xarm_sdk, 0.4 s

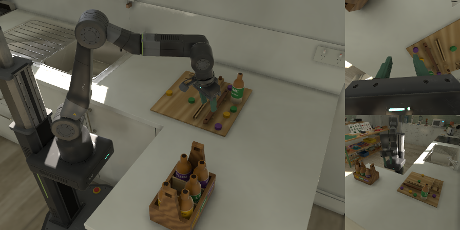R 590 197 1161, 13 18 -98, -83 56 -1, 48. Camera 827 -724 1924, -29 70 -65, 92 39 0
arm.set_servo_cartesian([589.8, 197.1, 1160.8, -179.7, 12.6, -123.7])
arm.set_gripper_position(372)

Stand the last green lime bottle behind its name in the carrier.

arm.set_servo_cartesian([602.2, 295.0, 1149.0, -179.6, 18.3, -128.5])
